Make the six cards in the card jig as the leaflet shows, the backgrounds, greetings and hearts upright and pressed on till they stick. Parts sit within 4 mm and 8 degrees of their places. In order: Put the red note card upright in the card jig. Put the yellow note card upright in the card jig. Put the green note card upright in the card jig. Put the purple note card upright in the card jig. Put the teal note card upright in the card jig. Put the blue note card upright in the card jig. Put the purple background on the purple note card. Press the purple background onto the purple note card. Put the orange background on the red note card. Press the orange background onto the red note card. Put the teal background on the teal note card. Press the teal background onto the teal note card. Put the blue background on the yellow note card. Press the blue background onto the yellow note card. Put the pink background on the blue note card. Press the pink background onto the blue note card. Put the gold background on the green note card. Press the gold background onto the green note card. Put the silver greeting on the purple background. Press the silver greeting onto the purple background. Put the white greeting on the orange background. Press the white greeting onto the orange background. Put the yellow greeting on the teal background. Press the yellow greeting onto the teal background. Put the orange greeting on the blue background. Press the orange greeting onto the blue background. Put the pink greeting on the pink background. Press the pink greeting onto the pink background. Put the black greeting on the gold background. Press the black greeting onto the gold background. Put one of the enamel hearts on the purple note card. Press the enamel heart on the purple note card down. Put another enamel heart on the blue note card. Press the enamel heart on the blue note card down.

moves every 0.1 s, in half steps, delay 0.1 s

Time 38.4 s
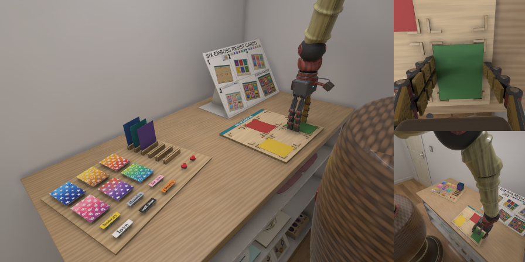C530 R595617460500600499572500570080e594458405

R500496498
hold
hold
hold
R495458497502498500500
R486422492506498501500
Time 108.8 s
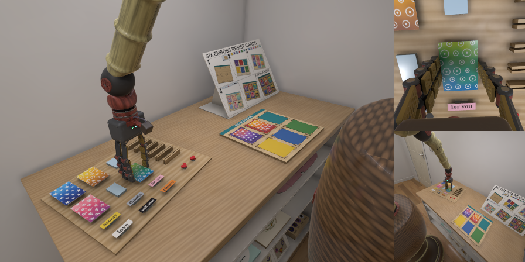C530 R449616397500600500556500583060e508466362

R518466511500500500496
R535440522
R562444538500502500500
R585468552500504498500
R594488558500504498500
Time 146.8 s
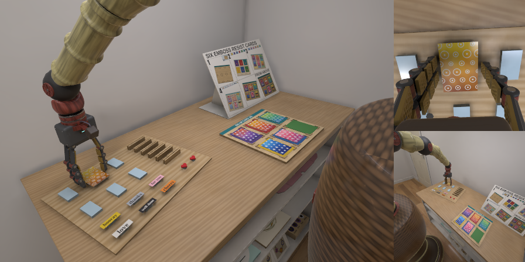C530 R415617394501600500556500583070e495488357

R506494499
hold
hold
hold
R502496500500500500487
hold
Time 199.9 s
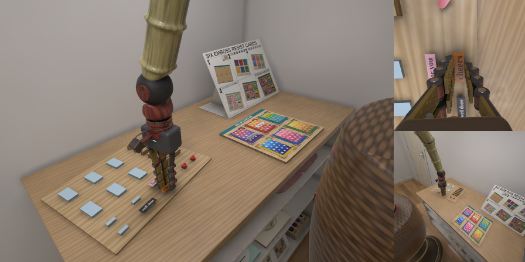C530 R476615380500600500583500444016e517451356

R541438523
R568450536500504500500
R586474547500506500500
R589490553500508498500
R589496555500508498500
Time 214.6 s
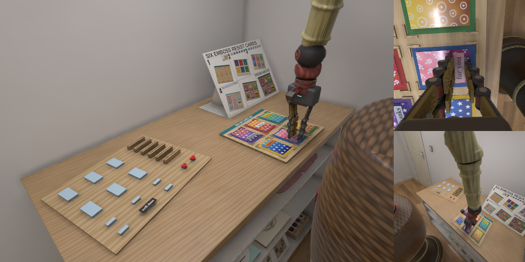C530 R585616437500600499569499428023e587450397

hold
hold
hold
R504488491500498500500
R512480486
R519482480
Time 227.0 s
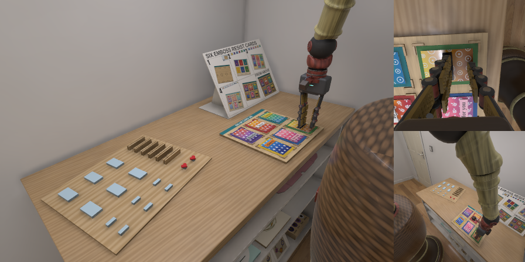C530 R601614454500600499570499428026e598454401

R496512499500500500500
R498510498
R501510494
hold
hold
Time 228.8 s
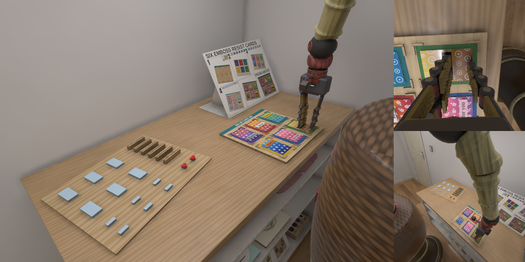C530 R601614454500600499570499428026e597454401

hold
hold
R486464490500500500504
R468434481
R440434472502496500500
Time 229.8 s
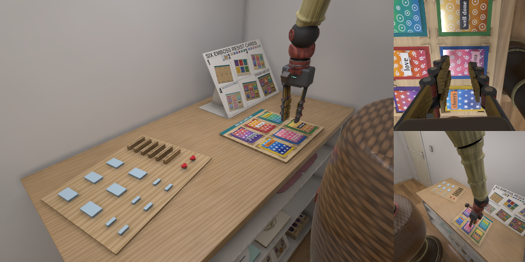C530 R576603443500600500573500432030e580442391

R402496451500494502500
R402496451500494502500
R400496453
R400496451498496500500
R400496451498494502500
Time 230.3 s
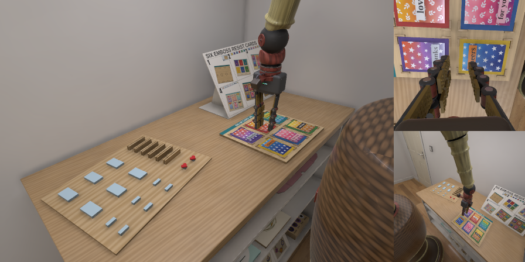C530 R549602431501600500576500435030e563440385

R400498453500494502500
R402498453500494502500
R400496451500494502500
R400496453498494502500
R400496453498494502500
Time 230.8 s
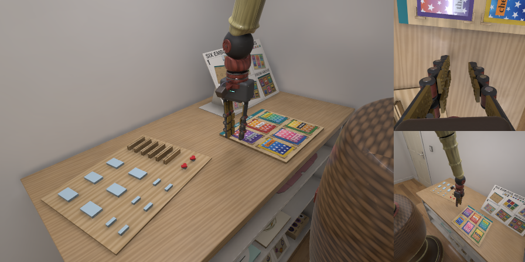C530 R522602418501600500580499440030e547440377

R402498453498494502500
R402498453500494502500
R402502455500496502500
R407510456498496502500
R424528465
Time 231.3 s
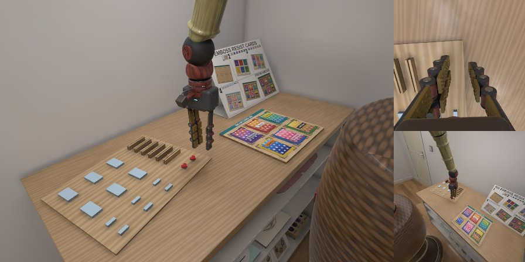C530 R496603406501600500582499443030e531443369

R447536475
R475526488
R494506499
hold
R504496499500500502500
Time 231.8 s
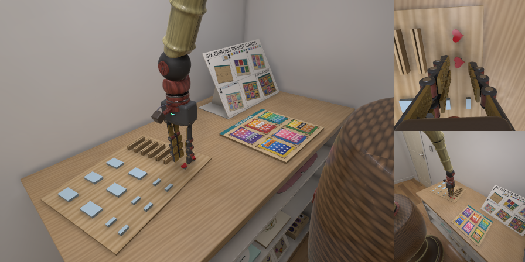C530 R486609402501600500583499444030e526449368

R504500499
R502516500
R500530498
R502530498
R502518500
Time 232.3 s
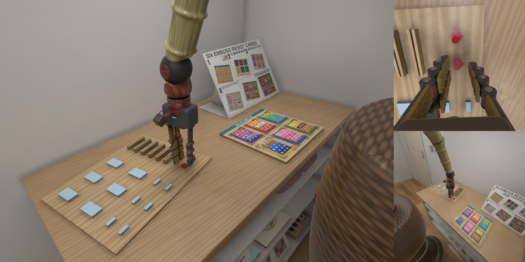C530 R486614401500600500583500444030e524453369

hold
R504498499
hold
hold
hold
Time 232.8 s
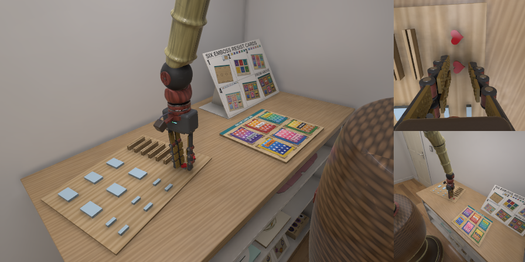C530 R486616401500600500583500444030e524454369

hold
R504498501
hold
R504496501
hold
hold
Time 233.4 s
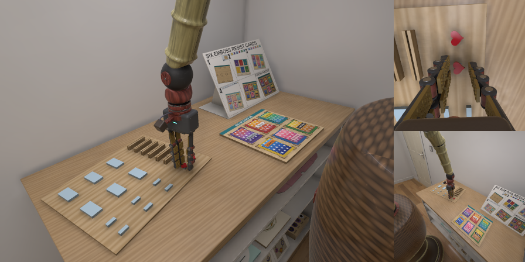C530 R486616402500600500583500444030e524454370

hold
R504498499500500500487
hold
hold
R502496502
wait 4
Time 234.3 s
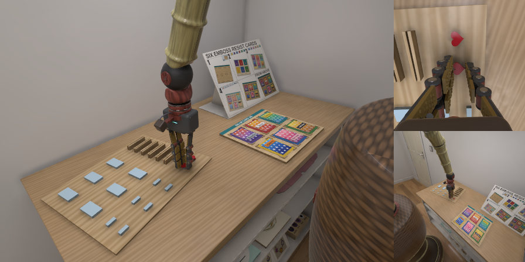C530 R486616402500600500583500444019e524454370

R509478504
R521448516500502500497
R543436537500506500500
R567452557500508500500
R582476570500510500500
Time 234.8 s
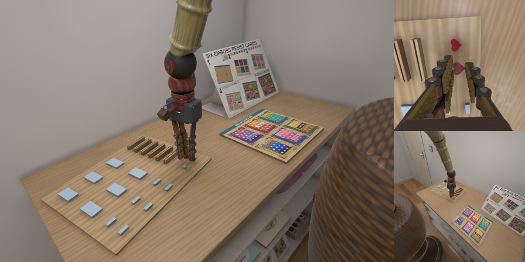C530 R492607407500600500581500442019e532445372

R585492576500510500500
R585498576500510500500
R585498574500510498500
R585498574500510498500
R587498574500510498500
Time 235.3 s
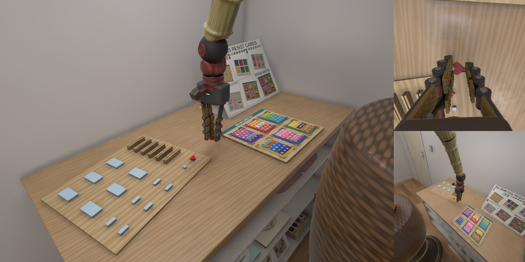C530 R514605427499600499576500435019e546446384

R587498574502510500500
R585502574502510500500
R575514566502508498500
R558530552
R536532530
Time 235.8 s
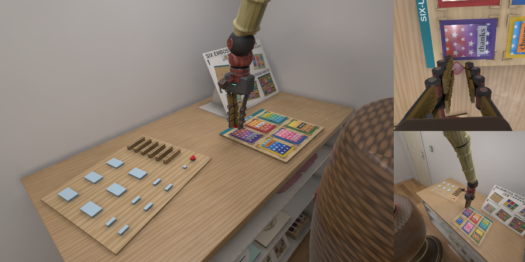C530 R536608447499600499570499429019e559452395

R514514512
R502498500502500500500
hold
hold
R502510498
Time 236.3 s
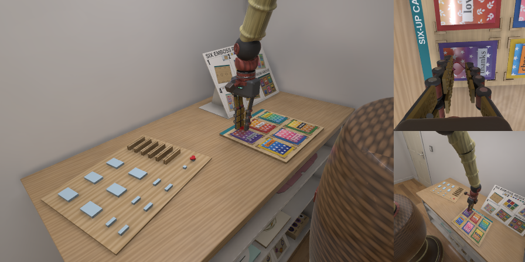C530 R539611450500600499570500428019e560453396

R502520498
R501520496
R499510496
hold
hold
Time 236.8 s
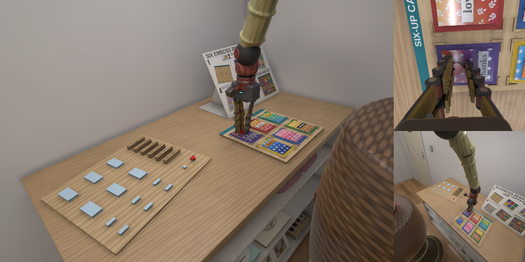C530 R539616449500600499570499428019e559457398

R502496498
hold
hold
hold
R497496496
hold
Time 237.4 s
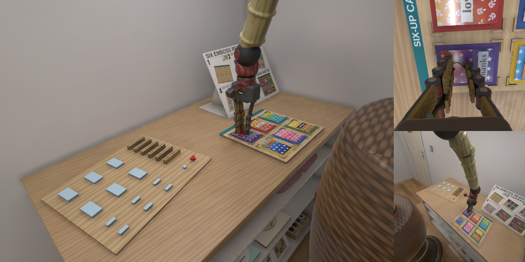C530 R539616449500600499570499428019e559457398

hold
hold
R499496496500502500511
hold
hold
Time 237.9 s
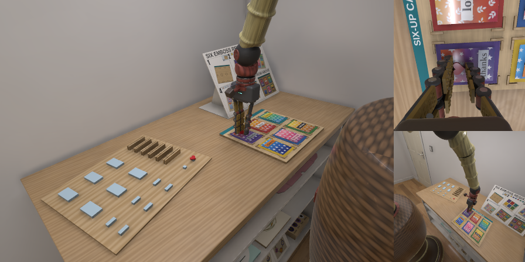C530 R539616449500600499569499428019e559457398

hold
R502496498
hold
hold
R500496498
Re501510494
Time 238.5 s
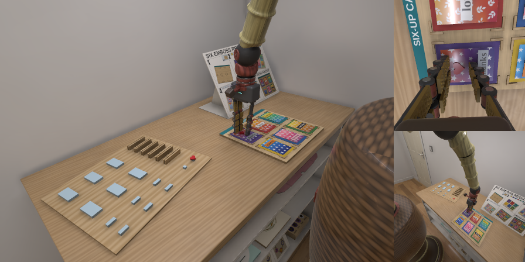C530 R539615449500600499569499428030e559457398

hold
hold
hold
hold
R496486503
R489476508502498500500
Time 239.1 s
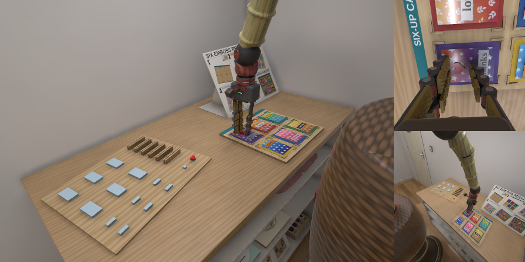C530 R539615449500600499569499428030e559457397

R483482517
R479496520500500500500
R486504513
R498506500
R503508493
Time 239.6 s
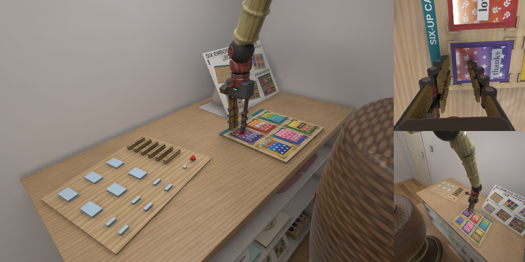C530 R535614453500600499570499428030e557458398

R503510493
R501506494
hold
hold
R500494498
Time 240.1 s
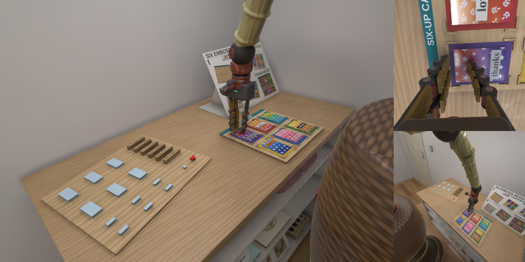C530 R536615453500600499570499428030e557459398

R497480494
R482454481500498502500
R465434462502494502500
R445446443502490500500
R430472427500490500500
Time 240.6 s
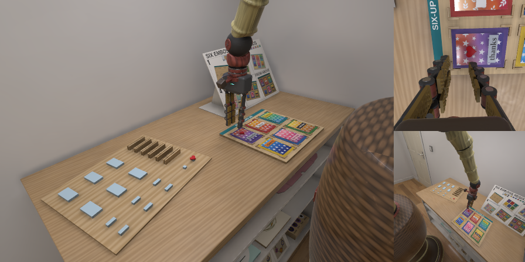C530 R528605446499600501573501431030e554449391

R421492421498490500500
R419498423498488500500
R421498425500488500500
R423498423500488500500
R424500420498488500500
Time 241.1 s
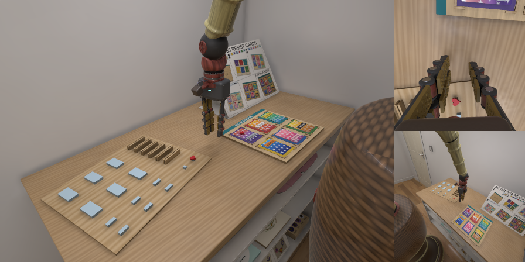C530 R507604426500600500579500439030e541446380

R425506424498488502500
R438518436500492502500
R455528453
R477522476
hold
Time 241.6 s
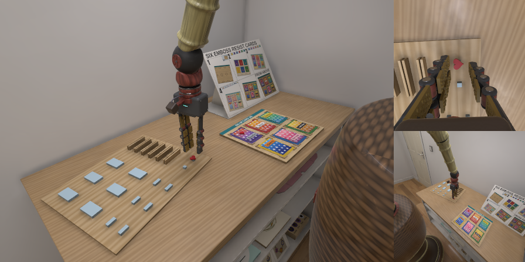C530 R492610411501600501583500444030e530449373

R502496502
hold
hold
hold
hold
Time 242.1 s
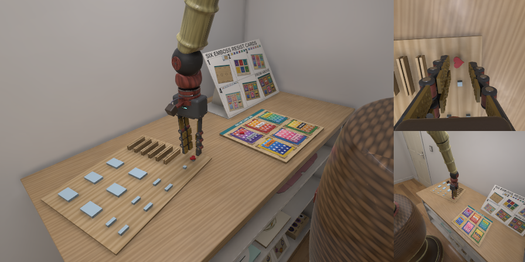C530 R493609411500600500583500444030e530449373

R502498502
hold
hold
hold
R502514500
R502530500
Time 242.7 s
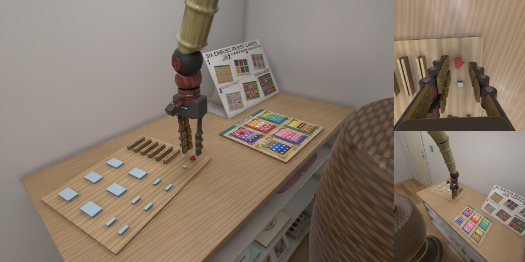C530 R492610412500600500583500444030e530450374

R504532497
R502518500
hold
hold
R502496500
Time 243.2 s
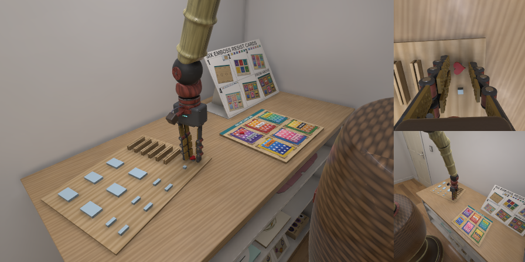C530 R492616412500600500583500444030e529454375

hold
R502498500500500500487
hold
hold
hold
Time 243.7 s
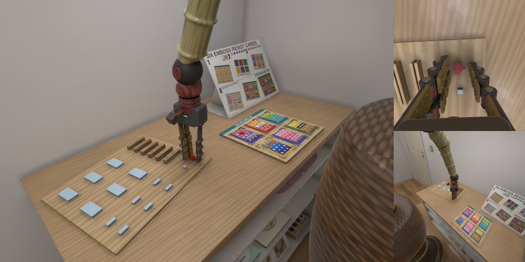C530 R492616412500600500583500444030e529454375

hold
hold
R504492501500500500496
R517464505
R535438512500502500500
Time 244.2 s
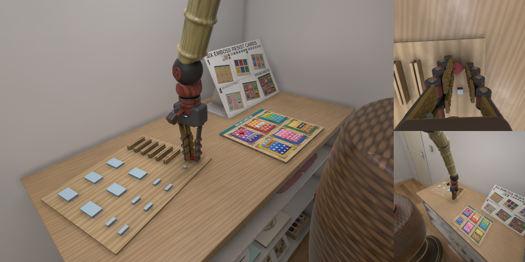C530 R493615412500600500583500444019e530452375

R565442523498504500500
R591464532498506500500
R603486538500508500500
R604496538500508498500
R604500536500508498500
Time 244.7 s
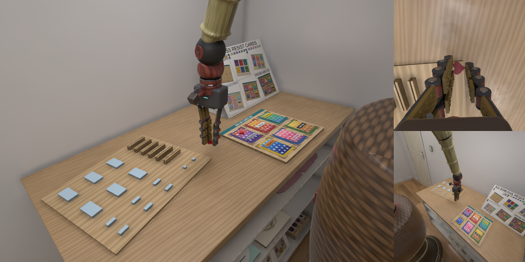C530 R513605419499600500580501440019e545443379

R603498538500508498500
R603496538502508498500
R604498536502508498500
R604498536502508498500
R604498536500506498500
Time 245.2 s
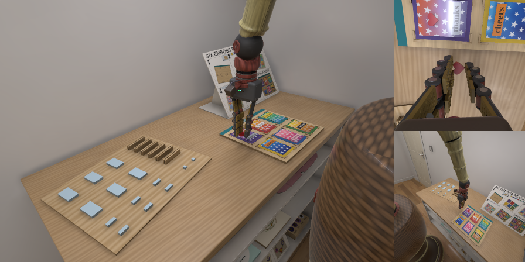C530 R540605430499600500575500434019e562442386

R602498536500506498500
R602498536502508498500
R602502536502508498500
R598508535500506498500
R580522528500504498500
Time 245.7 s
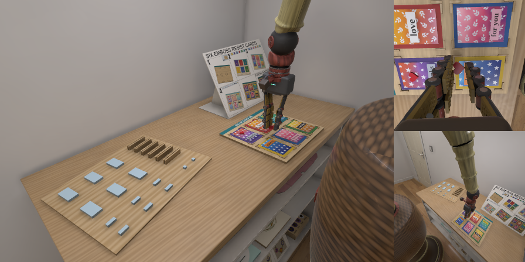C530 R568606440499600499571500429019e579444393

R559532522
R530524509
R508508501
hold
hold
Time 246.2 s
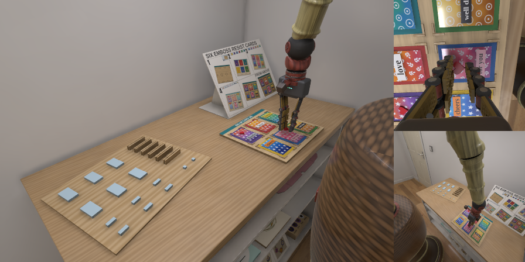C530 R578611444500600499570500428019e583448396

R502496498
hold
hold
hold
hold
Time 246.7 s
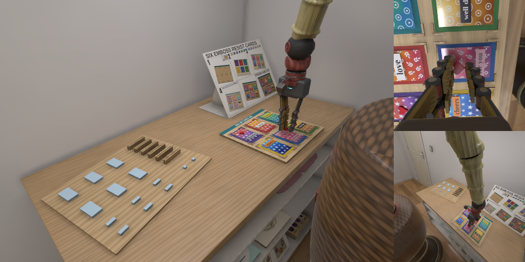C530 R578611444500600499570500428019e583449396

R499510496
R497522494502502500500
R497522494
R498510498
R500502500
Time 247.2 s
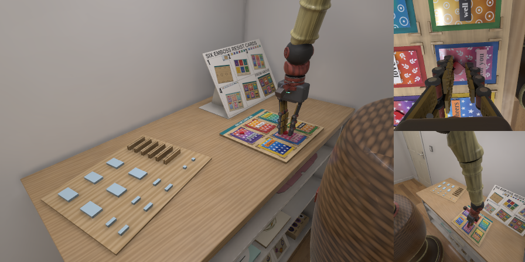C530 R578616444500600500569500428019e583452398

hold
hold
R500498498500500500511
hold
hold
